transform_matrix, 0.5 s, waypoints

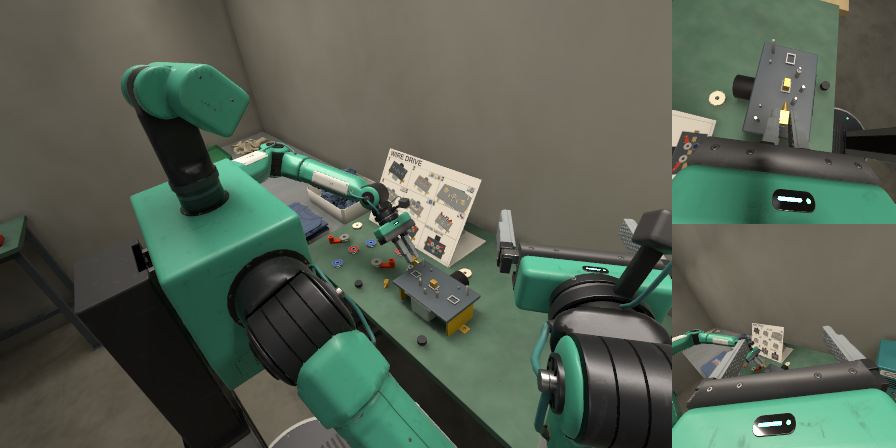R 353 -414 577, 78 63 -7, 62 -78 -8, 110. L 519 46 152, 3 -67 -74, -100 -4 0, 13. Base. Camera -4 -575 851, 37 74 -56, 82 -54 -18
right matrix: 0.103 0.622 0.776 0.353 -0.015 -0.779 0.627 -0.414 0.995 -0.077 -0.071 0.577; gripper: 0.110
left matrix: 0.027 -0.999 0.027 0.519 -0.743 -0.038 -0.669 0.046 0.669 -0.001 -0.743 0.152; gripper: 0.013
base: 0.000 0.000 0.000

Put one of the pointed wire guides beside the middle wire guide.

right matrix: 0.102 0.623 0.776 0.352 -0.014 -0.779 0.627 -0.414 0.995 -0.075 -0.070 0.577
left matrix: 0.003 -1.000 0.014 0.520 -0.740 -0.011 -0.672 0.038 0.673 -0.008 -0.740 0.135; gripper: 0.007
